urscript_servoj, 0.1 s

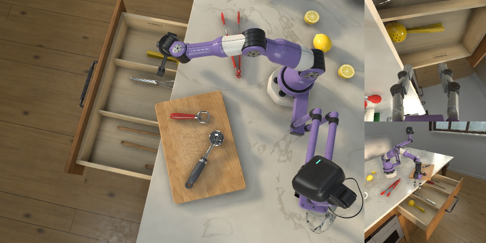R joints -11 54 61 42 48 67, 467 -42 217, 20 -41 -89, 98 1 22, 44. Camera 296 452 1161, 6 -24 -97, -98 -21 -1
servoj([-0.1847, 0.9509, 1.0708, 0.7268, 0.8387, 1.1734])
rq_move(117)

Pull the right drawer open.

servoj([-0.1575, 0.9998, 0.9953, 0.6462, 0.8622, 1.3538])
